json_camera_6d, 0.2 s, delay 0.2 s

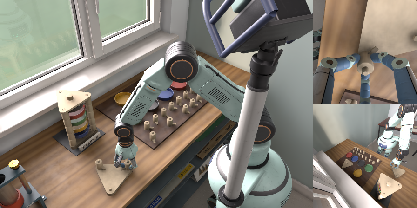R -126 269 1191, -1 75 67, -66 -50 55, 24, tips 0 -18 146, 17 10 146, -18 11 146. Base. Camera 1041, 2 -75 -66
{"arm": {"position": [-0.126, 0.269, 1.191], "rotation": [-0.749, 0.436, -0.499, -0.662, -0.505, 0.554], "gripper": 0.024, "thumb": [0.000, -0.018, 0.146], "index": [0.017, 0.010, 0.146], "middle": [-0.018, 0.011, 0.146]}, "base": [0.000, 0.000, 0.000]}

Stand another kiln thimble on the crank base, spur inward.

{"arm": {"position": [-0.125, 0.262, 1.185], "rotation": [-0.749, 0.437, -0.498, -0.662, -0.504, 0.554], "gripper": 0.037, "thumb": [0.000, -0.027, 0.146], "index": [0.024, 0.014, 0.146], "middle": [-0.024, 0.015, 0.146]}, "base": [0.000, 0.000, 0.000]}
